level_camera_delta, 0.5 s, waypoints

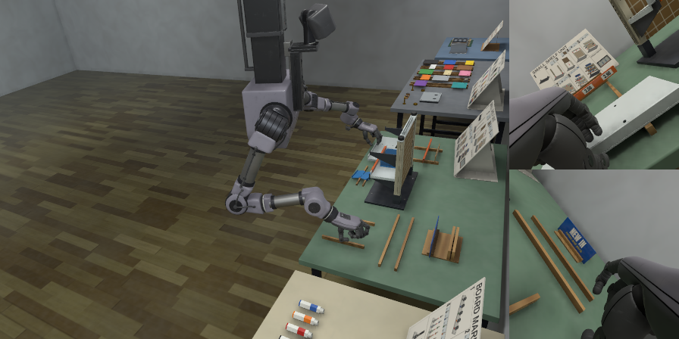R 283 1010 1181, 23 96 -18, 96 -25 -13, 30, tips 16 16 108, 24 77 110, 5 43 74, -11 40 66, -27 38 59. L 592 1065 2087, 30 94 -18, -81 35 47, 24, tips 15 -27 124, 22 -66 125, 5 -66 125, -11 -40 66, -27 -38 60. Base. Camera 1095, -5 49 87, 99 10 0

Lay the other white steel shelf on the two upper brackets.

R500500500500500500499t500499500i500500500m500500500r500500500l500500500 L503509498500500500501t499501501i500500500m500501500r500500499l500500499 B500500500
